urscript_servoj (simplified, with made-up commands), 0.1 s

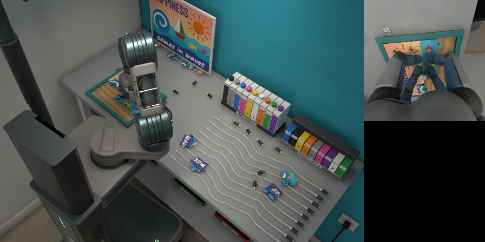R joints 55 -110 19 117 0 44 -69, 352 146 67, 1 1 -100, -55 83 0, 22, tips 0 -20 157, 21 0 157, 0 21 157, -20 0 157. Torso joints 561. Base. Camera -429 -682 1270, 51 37 -77, 60 -80 1
servoj([0.9659, -1.9265, 0.3274, 2.0468, 0.0018, 0.7601, -1.1990])
rq_move(220)
set_thumb([0.000, -0.020, 0.157])
set_index([0.021, 0.000, 0.157])
set_middle([0.000, 0.021, 0.157])
set_ring([-0.020, 0.000, 0.157])
set_torso([0.561])
set_base([0.000, 0.000, 0.0000])

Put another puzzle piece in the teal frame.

servoj([1.0843, -1.8755, 0.2426, 2.1732, -0.0011, 0.7270, -1.2965])
rq_move(219)
set_thumb([0.000, -0.019, 0.157])
set_base([0.000, 0.000, 0.0002])
